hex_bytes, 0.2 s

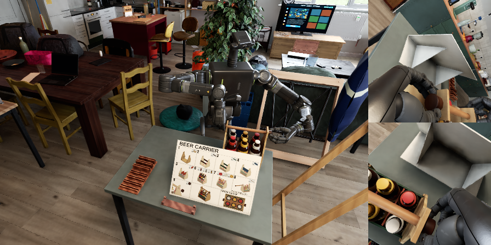R 246 756 1016, 31 87 38, -22 46 -86, 14, tips 15 26 124, 15 66 125, 7 44 69, -10 40 61, -21 39 55. L 504 757 953, -97 -1 25, 23 -43 87, 23, tips 17 -28 125, 25 -66 126, 7 -67 125, -10 -43 56, -22 -42 51. Base. Camera 993, 1 59 81, 100 -1 0

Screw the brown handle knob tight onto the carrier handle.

7FF8077FD93280183FFFC8008008008057F27F88018017DE8017FF7F07F68017F47FD8068017F1810D37E9C800800800800800800800800800800800800800800800800800800
